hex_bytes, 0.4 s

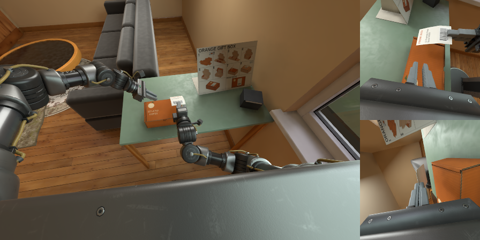R -7 551 442, -17 21 96, 3 98 -21, 0. L -144 555 498, 69 71 12, 17 0 -99, 13. Base. Head -6 58. Camera 710, 0 85 53, 100 0 0

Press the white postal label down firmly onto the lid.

52485D816800800800FF57FD8007FD800800800E21800800800800800
